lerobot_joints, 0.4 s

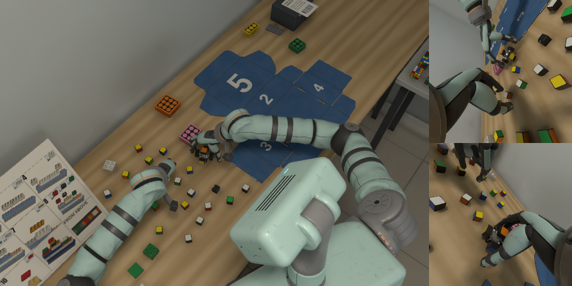R joints 64 41 -53 94 74 -71 46, 575 -63 32, -5 5 -100, 82 57 -1, 75, tips 13 -5 105, 20 83 105, 5 83 105. L joints 59 48 -49 110 65 -72 31, 548 86 63, 25 9 -96, -58 81 -8, 18, tips 12 -18 104, 13 -61 105, 5 -36 62. Torso joints 184. Base. Camera -49 247 1185, 47 -26 -84, -49 -87 -1
{"right_j1.pos": 64.5, "right_j2.pos": 41.4, "right_j3.pos": -52.6, "right_j4.pos": 93.7, "right_j5.pos": 73.6, "right_j6.pos": -70.7, "right_j7.pos": 46.3, "right_grip.pos": 93, "right_thumb_x.pos": 12.8, "right_thumb_y.pos": -4.8, "right_thumb_z.pos": 104.5, "right_index_x.pos": 20.1, "right_index_y.pos": 83.3, "right_index_z.pos": 105.1, "right_middle_x.pos": 5.0, "right_middle_y.pos": 82.9, "right_middle_z.pos": 105.2, "left_j1.pos": 59.2, "left_j2.pos": 47.7, "left_j3.pos": -48.8, "left_j4.pos": 110.3, "left_j5.pos": 65.0, "left_j6.pos": -72.4, "left_j7.pos": 30.8, "left_grip.pos": 22, "left_thumb_x.pos": 12.5, "left_thumb_y.pos": -18.0, "left_thumb_z.pos": 104.1, "left_index_x.pos": 12.5, "left_index_y.pos": -60.5, "left_index_z.pos": 105.0, "left_middle_x.pos": 5.3, "left_middle_y.pos": -36.1, "left_middle_z.pos": 61.7, "t1.pos": 183.9, "forward.pos": 0.0, "left.pos": 0.0, "turn_left.pos": 0.0}

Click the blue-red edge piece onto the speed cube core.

{"right_j1.pos": 67.1, "right_j2.pos": 42.7, "right_j3.pos": -52.2, "right_j4.pos": 95.8, "right_j5.pos": 76.0, "right_j6.pos": -73.9, "right_j7.pos": 48.3, "right_grip.pos": 90, "right_thumb_x.pos": 12.8, "right_thumb_y.pos": -1.8, "right_thumb_z.pos": 104.5, "right_index_x.pos": 20.1, "right_index_y.pos": 81.3, "right_index_z.pos": 105.1, "right_middle_x.pos": 5.0, "right_middle_y.pos": 80.8, "right_middle_z.pos": 105.2, "left_j1.pos": 59.2, "left_j2.pos": 47.8, "left_j3.pos": -48.8, "left_j4.pos": 110.4, "left_j5.pos": 65.0, "left_j6.pos": -72.4, "left_j7.pos": 30.8, "left_grip.pos": 22, "left_thumb_x.pos": 12.7, "left_thumb_y.pos": -18.5, "left_thumb_z.pos": 104.2, "left_index_x.pos": 12.4, "left_index_y.pos": -59.9, "left_index_z.pos": 105.0, "left_middle_x.pos": 5.2, "left_middle_y.pos": -36.4, "left_middle_z.pos": 61.6, "t1.pos": 183.9, "forward.pos": 0.0, "left.pos": -0.1, "turn_left.pos": 0.0}
